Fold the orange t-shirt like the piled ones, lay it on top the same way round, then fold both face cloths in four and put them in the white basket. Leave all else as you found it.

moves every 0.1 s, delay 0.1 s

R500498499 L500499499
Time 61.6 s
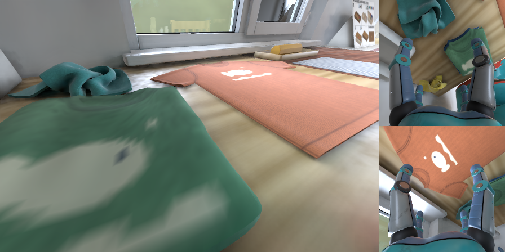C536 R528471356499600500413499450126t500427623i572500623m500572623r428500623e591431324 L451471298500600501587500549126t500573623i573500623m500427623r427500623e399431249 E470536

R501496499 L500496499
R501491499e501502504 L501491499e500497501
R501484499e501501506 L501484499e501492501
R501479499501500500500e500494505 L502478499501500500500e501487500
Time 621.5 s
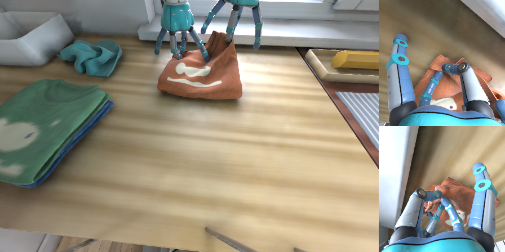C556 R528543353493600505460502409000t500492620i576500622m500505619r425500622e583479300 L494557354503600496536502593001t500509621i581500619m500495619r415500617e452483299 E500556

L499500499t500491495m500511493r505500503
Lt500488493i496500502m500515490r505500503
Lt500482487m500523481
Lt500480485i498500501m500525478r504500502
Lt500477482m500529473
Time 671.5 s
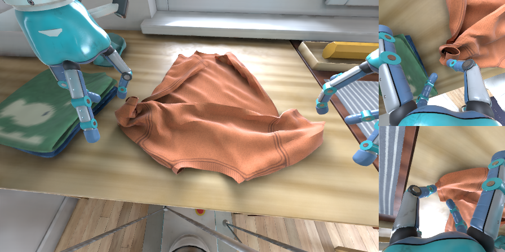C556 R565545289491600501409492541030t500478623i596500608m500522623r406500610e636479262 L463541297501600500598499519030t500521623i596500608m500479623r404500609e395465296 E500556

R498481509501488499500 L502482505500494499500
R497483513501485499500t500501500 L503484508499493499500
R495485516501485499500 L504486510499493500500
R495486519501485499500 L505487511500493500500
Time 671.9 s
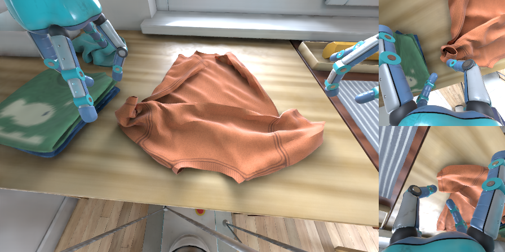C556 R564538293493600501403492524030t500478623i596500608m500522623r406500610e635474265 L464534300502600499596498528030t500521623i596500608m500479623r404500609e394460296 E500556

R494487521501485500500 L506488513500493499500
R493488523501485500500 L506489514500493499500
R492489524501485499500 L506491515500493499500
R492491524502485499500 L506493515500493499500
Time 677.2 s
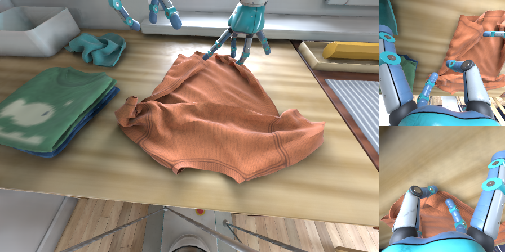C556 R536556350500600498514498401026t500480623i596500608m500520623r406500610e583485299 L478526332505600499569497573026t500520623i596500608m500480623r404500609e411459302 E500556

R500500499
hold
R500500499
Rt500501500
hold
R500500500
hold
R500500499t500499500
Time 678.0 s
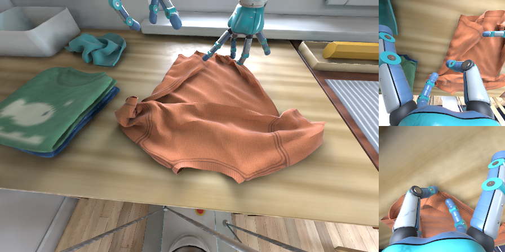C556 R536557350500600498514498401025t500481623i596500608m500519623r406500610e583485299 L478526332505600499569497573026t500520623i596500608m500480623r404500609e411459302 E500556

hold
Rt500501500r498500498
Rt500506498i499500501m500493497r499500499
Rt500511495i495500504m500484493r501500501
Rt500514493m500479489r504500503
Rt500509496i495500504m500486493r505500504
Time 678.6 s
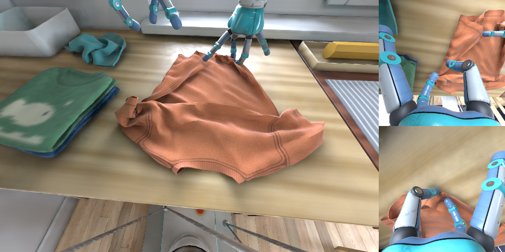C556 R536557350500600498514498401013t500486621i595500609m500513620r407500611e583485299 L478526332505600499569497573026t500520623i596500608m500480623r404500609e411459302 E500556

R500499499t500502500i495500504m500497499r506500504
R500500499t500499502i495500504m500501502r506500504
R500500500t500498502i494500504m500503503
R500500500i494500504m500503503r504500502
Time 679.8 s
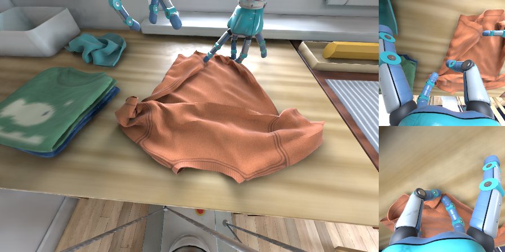C556 R536557350500600498514499401006t500489621i591500613m500509621r408500612e583486299 L478526332505600499569497573026t500520623i596500608m500480623r404500609e411459302 E500556

Rt500494502i504500497m500509503r495500495
Rt500496502m500507503r497500497
R501501498t500498501m500504502
Rt500503499i499500501m500496499r498500498
R501500499t500508496i496500503m500489495r501500500
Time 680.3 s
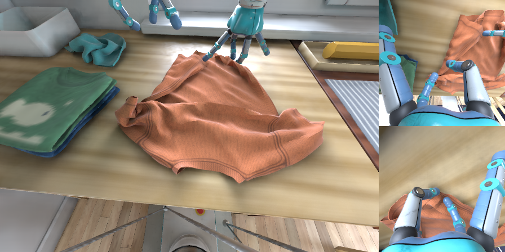C556 R536557350500600499514499401014t500485622i597500608m500513621r407500611e583486299 L478526332505600499569497573026t500520623i596500608m500480623r404500609e411459302 E500556

Rt500513493i494500505m500483490r502500502
R500500499t500516490i495500504m500478485r503500503
Rt500512493i495500504m500484489r503500502
R500500499t500510494i495500504m500486491r503500502
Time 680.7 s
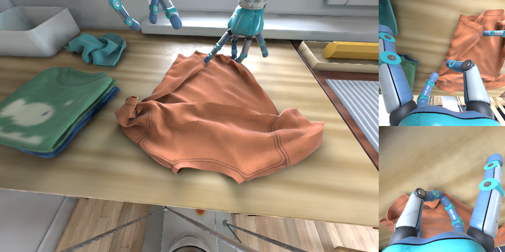C556 R536558350500600498514498401000t500492619i592500612m500505618r411500614e583486298 L478526332505600499569497573026t500520623i596500608m500480623r404500609e411459302 E500556

Rt500509495i494500504m500488492r502500502
R500501499t500508496i494500504m500489494
Rt500506497m500491495
Rt500505498i495500503m500493497r501500500
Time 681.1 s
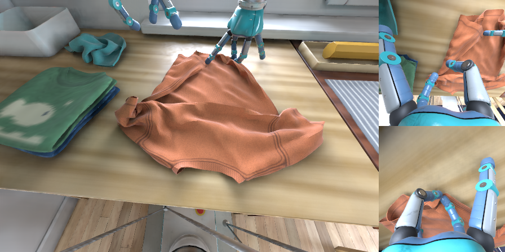C556 R536558350500600498514498401000t500492620i585500617m500505618r415500617e583486299 L478526332505600499569497573026t500520623i596500608m500480623r404500609e411459302 E500556

Rt500506497m500491495r502500501
R500500499t500509495m500487492r503500502
Rt500512493m500484489r504500502
Rt500517488m500477481r503500502
Rt500521484i499500500m500472475
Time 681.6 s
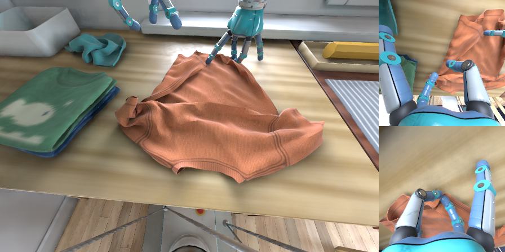C556 R536558350500600498514498401000t500493620i580500620m500505619r418500619e583486299 L478526332505600499569497573026t500520623i596500608m500480623r404500609e411459302 E500556

Rt500523481m500470471r502500501
Ri498500501m500470471r501500500
Ri497500501r501500500
R500500499r502500501
Rr504500502
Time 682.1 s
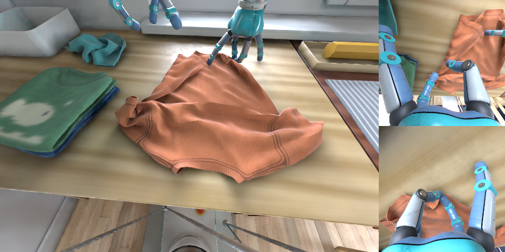C556 R536558350500600498514498401000t500493620i577500621m500504618r420500620e583486299 L478526332505600499569497573026t500520623i596500608m500480623r404500609e411459302 E500556

Ri499500501
R500500499
hold
Ri499500500
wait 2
R501496499 L501499501
R503491499 L503499502
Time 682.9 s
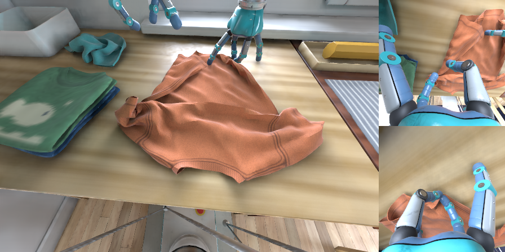C556 R536558350500600498514498401000t500493620i576500622m500503618r422500621e583486299 L478526332505600499569497573026t500520623i596500608m500480623r404500609e411459302 E500556

R504484500t500524480r502500501 L506500502
R505480500 L507501502
R505480501 L509502504
R507481501r501500500 L512504505
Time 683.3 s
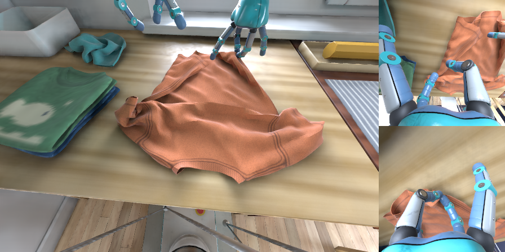C556 R537553350500600498515498401000t500493620i575500622m500503618r424500622e585483299 L480527333505600499569497573026t500520623i596500608m500480623r404500609e413459303 E500556

R508486501500502500500 L514505505
R509491501500503501500 L515506505501499501500
R510494501500504501500 L515506506501498501500
R510495501500504501500 L516507507501498501500
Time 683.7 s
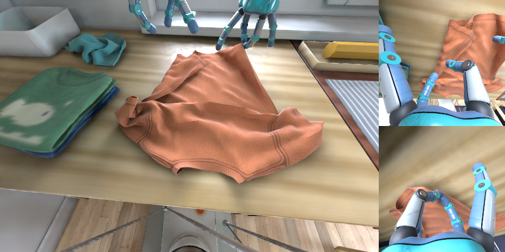C556 R540547351499600499512499401000t500493620i575500622m500503618r425500622e589480299 L486529336505600499568498573026t500520623i596500608m500480623r404500609e420462304 E500556

R511495501501504501500 L518508507
R511495501501504501500 L519509506500499501500
R512496501501504500500 L520510506500499501500
R512497502500503500500 L520511507501499501500
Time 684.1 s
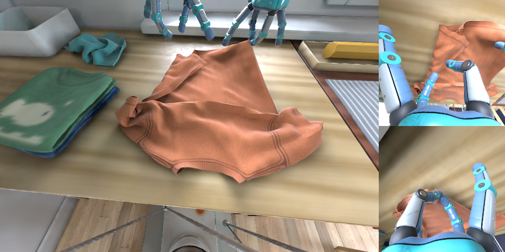C556 R545545351498600499506500400000t500493620i575500622m500503618r425500622e593480297 L494533339503600499567499575026t500520623i596500608m500480623r404500609e430465305 E500556

R512497502500503501500 L519511507501499501500
R511498501501503501500 L517509505501499501500
R508498501501503500500m500471472 L514507504
R500498500500500500500 L498497499500500500500
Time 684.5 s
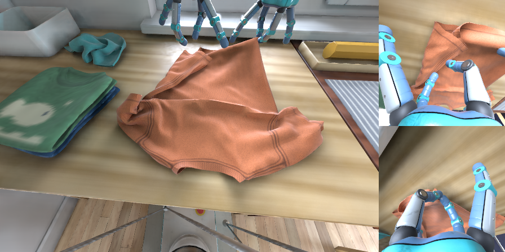C556 R549544352497600500502500400000t500493621i575500622m500503618r425500622e596479297 L502539342502600499565499576026t500520623i596500608m500480623r404500609e442469304 E500556

hold
L495496498
hold
hold
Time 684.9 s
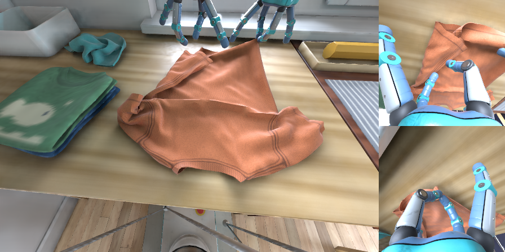C556 R550544353497600500502500400000t500492621i575500622m500502617r425500622e596479297 L501538342502600499565499576026t500520623i596500608m500480623r404500609e441469304 E500556

hold
L500498499
Rt500524480m500474475
R500499499t500521484m500477481 L502500500
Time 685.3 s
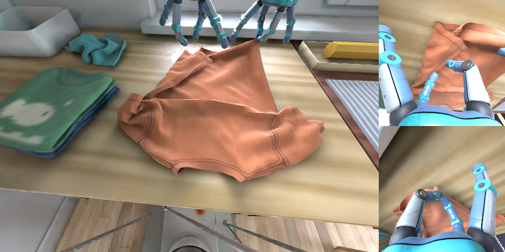C556 R549544353497600500502500400000t500492621i575500622m500502617r425500622e596479297 L501538342502600499565499576026t500520623i596500608m500480623r404500609e441469304 E500556

Rt500518486m500480484 L503503500
R500500499t500517488m500482486 L505506500
Rt500516489m500483488 L506508501
R501501499t500515490m500484489 L508510501
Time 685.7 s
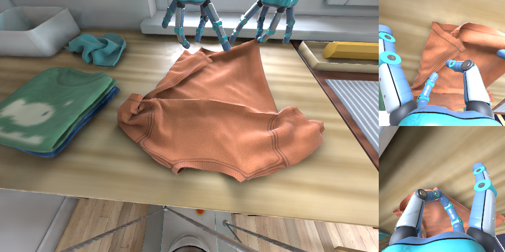C556 R549545353497600500502500400000t500492621i575500622m500503617r425500622e596479297 L503541342502600499565500576026t500520623i596500608m500480623r404500609e443470303 E500556

R501501499m500485489 L508512501
R501501499t500514491m500485490 L506513501
R500501500m500486490 L504513501501499499500
R500501500 L503514500
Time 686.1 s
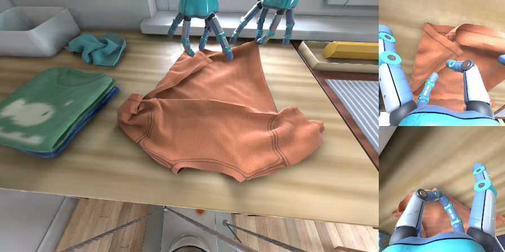C556 R550546353496600500502500400000t500492621i575500622m500503618r425500622e596480296 L506546343502600499565500576026t500520623i596500608m500480623r404500609e448474302 E500556

R500501500 L502514499
R501501499m500486491 L502512499
R501501499 L500511499
R500501500 L500509499
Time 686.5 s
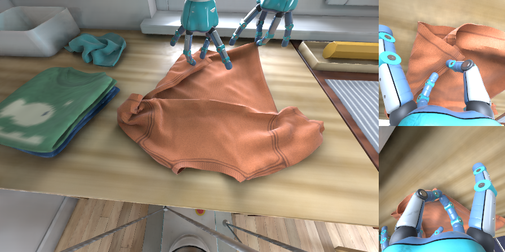C556 R550547353497600500502500400000t500491622i575500622m500503618r425500622e596481296 L507553343502600500565499576026t500520623i596500608m500480623r404500609e451478300 E500556

L500506500
R500499499t500514491
hold
hold
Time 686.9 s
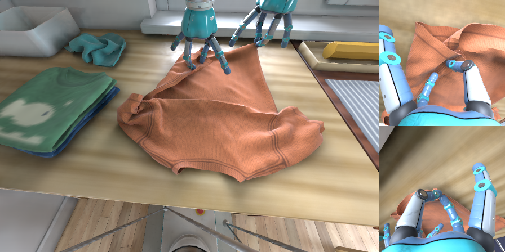C556 R550547353497600500502500400000t500491622i575500622m500503618r425500622e595481296 L507555343502600500565499576026t500519623i596500608m500480623r404500609e452480299 E500556

L500499499
hold
hold
L500499499m500500501
L500500499
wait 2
Lt500501500m500499500
L501500499
hold
L500500499
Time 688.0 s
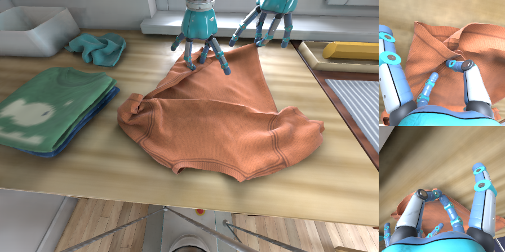C556 R550547353497600500502500400000t500491622i575500622m500503618r425500622e595481296 L507556343502600500565499576026t500520623i596500608m500481623r404500609e452481299 E500556

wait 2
Lt500499500m500501500
Lt500495498i499500501m500508497r501500501
Lt500489495i497500503m500516492r505500504
Lt500485492i495500504m500521488
Lt500490496i495500504m500514493r505500504
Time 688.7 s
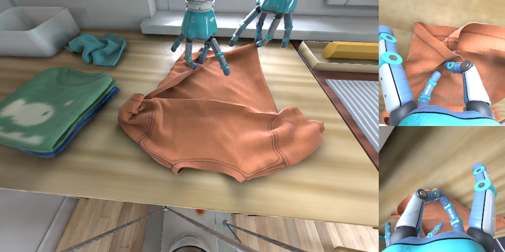C556 R550547353497600500502500400000t500491622i575500622m500503618r425500622e595481296 L507556343502600500565499576008t500512620i595500610m500491618r406500611e452481299 E500556

L500499499t500498500i495500504m500503500r505500504
L500500499t500501502i495500504m500498503r505500504
Lt500502502i494500504m500497503r506500504
L500500499i494500504m500496503r506500504
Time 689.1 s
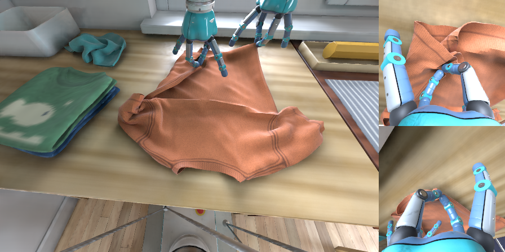C556 R550547353497600500502500400000t500491622i575500622m500503618r425500622e595481296 L507557343502600500565499576001t500509620i589500615m500495618r412500615e452481299 E500556

L500500499t500501502i495500503m500497503r503500502
Lt500502502i498500501m500497503
Li502500499m500497502r498500499
Li504500498m500497502r497500498
Lt500504502i505500497m500496502r496500497
Lt500506502i507500495m500493502r494500495
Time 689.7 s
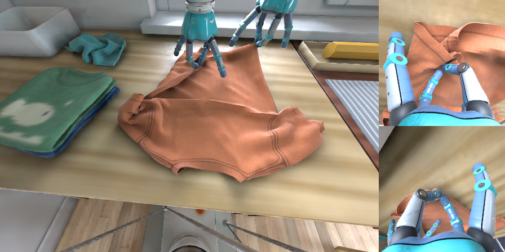C556 R550547353497600500502500400000t500491622i575500622m500503618r425500622e595481296 L507557343502600500565499576003t500509621i586500616m500493620r414500617e453481299 E500556

Lt500507503i507500494m500491503r492500493
Li507500494m500491503r492500494
Lt500507503i503500497m500491503
Lt500506503i502500498m500493503
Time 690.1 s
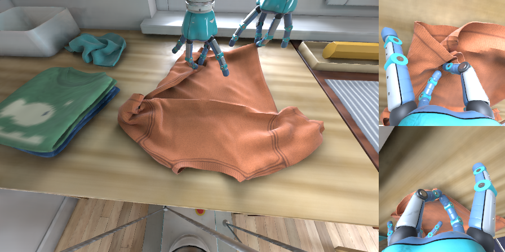C556 R550547353497600500502500400000t500491622i575500622m500503618r425500622e595481296 L507556343502600500565498576009t500511621i592500612m500489621r406500611e453481299 E500556

L499500499t500507503m500493504
Lt500503502i504500496m500497503
L500500500t500497499i504500496m500504498
Lt500490495i502500499m500513492r503500503
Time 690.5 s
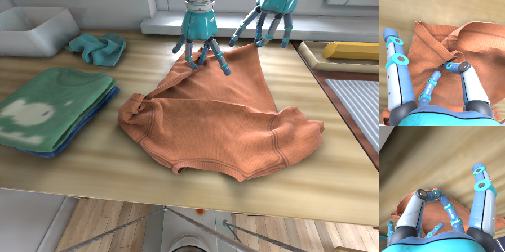C556 R550547353497600500502500400000t500491622i575500622m500503618r425500622e595481296 L507556343502600500565499576012t500513622i592500612m500488622r404500609e452481299 E500556

L500500499t500487493i498500501m500518489r506500505
Lt500489494i496500503r506500505
Lt500490494i495500504m500514491r506500504
L500499499i494500504r505500504
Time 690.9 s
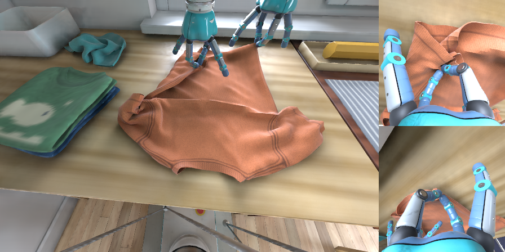C556 R550547353497600500502500400000t500491622i575500622m500503618r425500622e595481296 L507557343502600500565499576000t500507620i589500614m500494619r409500613e453481299 E500556

L500500499t500490494i494500504m500515491r506500504
Lr506500504
Li496500502
Lt500489494r504500502
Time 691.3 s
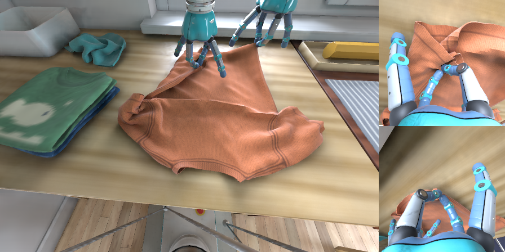C556 R550547353497600500502500400000t500491622i575500622m500503618r425500622e595481296 L507557343502600500565499576000t500508620i583500619m500494619r416500618e453481299 E500556

L500500500t500490494i497500502m500514491r503500502
Lt500489494i496500502r503500502
Lt500489493m500515490r503500501
Li499500501r501500500
Lt500488493i499500500r501500500
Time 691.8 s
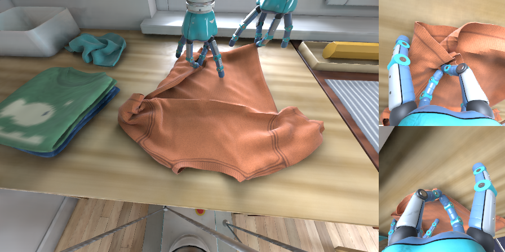C556 R550547353497600500502500400000t500491622i575500622m500503618r425500622e595481296 L507557343502600500565499576000t500507620i578500621m500494619r421500621e453481299 E500556

Lm500516490r503500501
Li501500499
L499500499i499500500r503500501
Li498500501
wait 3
L500500499
hold
hold
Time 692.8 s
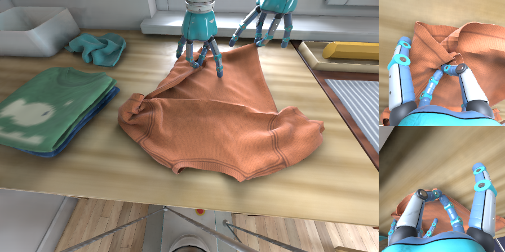C556 R550547353497600500502500400000t500491622i575500622m500503618r425500622e595481296 L507557343502600500565499576000t500507621i576500622m500494620r425500622e453481299 E500556

L499497499
L499493499
R500497500 L498490500
L498487500
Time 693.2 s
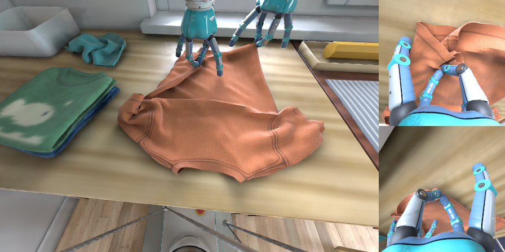C556 R550547353497600500502500400000t500491622i575500622m500503618r425500622e595481296 L507555343502600500565499576000t500507621i575500622m500494620r425500622e452480299 E500556

R500496499 L497484501
R500495499 L496482501
R500495499501500500500 L495483501
R500495499 L494484501500499500500m500517489
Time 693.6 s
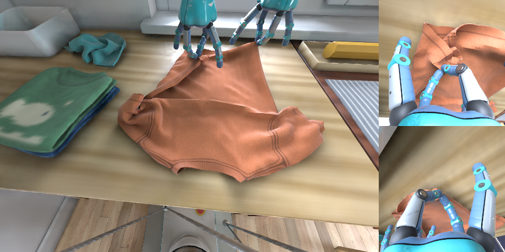C556 R550546353497600500502500400000t500491622i575500622m500503618r425500622e596480296 L505549344502600500565499576000t500507621i575500622m500494620r425500622e449477301 E500556

R500494499501501500500 L493485502500497500500
R500493500 L492485503501494500500t500487492
R501493500501501500500 L490486503501492500500
R501492500501501500500 L489485504500493500500
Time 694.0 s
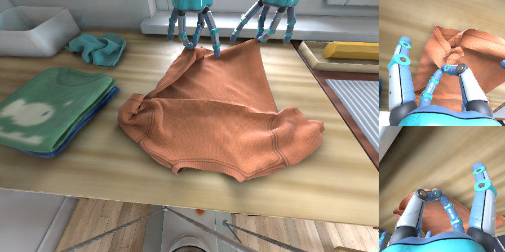C556 R550544353497600501501501400000t500491622i575500622m500502618r425500622e596479296 L502543345502600501560498580000t500507621i575500622m500494620r425500622e445473303 E500556

R501491499501501500500 L488486504500493499500
R500491499501501500500 L487487504501493499500
R500492500501501500500 L486489505501493500500
R500492500501501500500 L487490506501493500500
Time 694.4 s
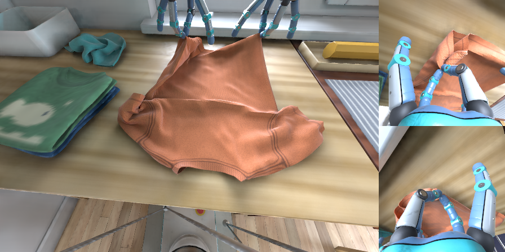C556 R550541353497600503499503400000t500491622i575500622m500502618r425500622e598478296 L496537347503600502551497586000t500507621i575500622m500494620r425500622e439469304 E500556

R501492500501502500500 L487492506500492500500
R501491500 L486493505500492499500
R501492499501501500500 L486494505501491499500
R501492499 L486495506501491500500
